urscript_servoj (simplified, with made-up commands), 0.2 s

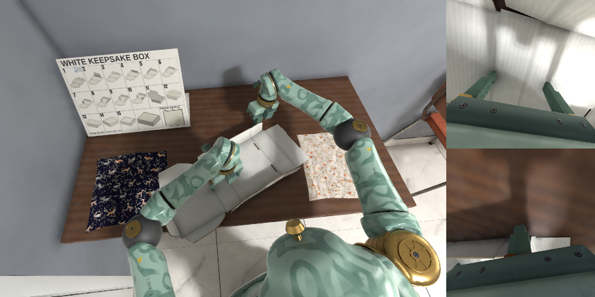R joints 107 32 -87 54 -115 106 -16, 692 -258 26, -1 20 -98, 7 -98 -20, 0. L joints 101 4 -81 83 -141 120 42, 541 -39 15, 2 0 -100, 9 -100 0, 96. Torso joints 141. Base. Camera 270 90 764, 45 -21 -87, -46 -89 -2
right: servoj([1.8708, 0.5546, -1.5122, 0.9404, -2.0053, 1.8418, -0.2709])
right: rq_move(255)
left: servoj([1.7543, 0.0691, -1.4167, 1.4453, -2.4683, 2.0857, 0.7282])
left: rq_move(33)
set_torso([0.141])
set_base([0.000, 0.000, 0.0000])

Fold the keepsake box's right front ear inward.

right: servoj([1.8660, 0.5850, -1.5076, 0.9976, -2.0071, 1.8376, -0.2425])
left: servoj([1.7350, 0.0673, -1.4304, 1.4396, -2.4777, 2.0713, 0.7294])
set_torso([0.140])
set_base([0.000, 0.000, -0.0002])
